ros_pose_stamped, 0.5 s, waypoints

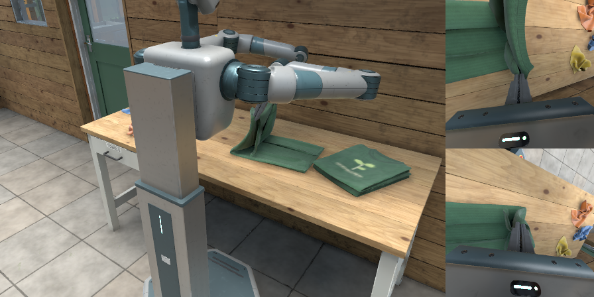R 419 -41 1018, -3 41 -91, -6 91 41, 2. L 656 -21 1019, -2 40 -91, -7 91 40, 2. Base. Camera -852 -808 1648, 70 53 -47, 59 -81 -3
right_pose: {position: {x: 0.4186, y: -0.0412, z: 1.0182}, orientation: {x: 0.034, y: -0.977, z: -0.209, w: 0.011}}
right_gripper: {position: 0.0023}
left_pose: {position: {x: 0.6556, y: -0.0211, z: 1.0192}, orientation: {x: 0.037, y: -0.978, z: -0.207, w: 0.004}}
left_gripper: {position: 0.0020}
base: {forward: 0.0000, left: 0.0000, turn_left: 0.000}

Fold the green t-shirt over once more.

right_pose: {position: {x: 0.4181, y: -0.0156, z: 1.0182}, orientation: {x: 0.033, y: -0.977, z: -0.209, w: 0.011}}
right_gripper: {position: 0.0013}
left_pose: {position: {x: 0.6546, y: 0.0042, z: 1.0192}, orientation: {x: 0.036, y: -0.978, z: -0.207, w: 0.005}}
left_gripper: {position: 0.0000}
base: {forward: 0.0006, left: -0.0210, turn_left: 0.000}
